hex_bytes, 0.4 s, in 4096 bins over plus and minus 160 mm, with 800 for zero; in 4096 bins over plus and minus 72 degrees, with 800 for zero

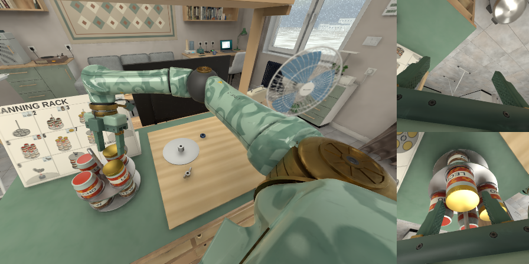R -291 328 313, -8 94 -33, 97 0 -23, 65. L -459 180 -125, -33 90 27, -61 1 -79, 110. Base. Head -52 39. Camera 489, 0 63 78, 100 0 0

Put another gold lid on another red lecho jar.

7FB821758800800800681800800800800800800000800800800800800
